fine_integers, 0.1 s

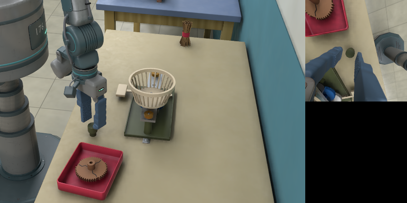R 408 -331 54, 0 0 -100, -83 56 0, 38. Camera 656 -1173 771, -7 80 -60, 99 12 5
40807,-33083,5355,14678,-27764,53,3800

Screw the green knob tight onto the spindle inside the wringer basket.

40901,-33169,3506,14556,-27824,28,3800
